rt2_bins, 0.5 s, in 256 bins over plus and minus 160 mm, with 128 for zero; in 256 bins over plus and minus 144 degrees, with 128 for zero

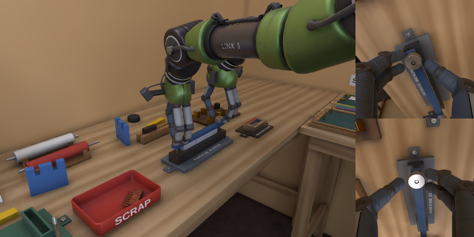R 525 -96 81, 0 0 -100, -100 2 0, 30, tips 0 -24 145, 12 23 147, -12 23 147. L 524 87 82, 0 0 -100, 88 -47 0, 29, tips 0 24 145, 12 -23 147, -12 -22 147. Base. Camera 121 535 368, 62 -69 -37, -75 -67 0

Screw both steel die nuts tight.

0 128 127 128 128 128 118 246 128 132 127 128 124 127 128 123 127 128 127 128 128 128 119 221 128 124 128 128 132 128 128 132 128 128 128 128
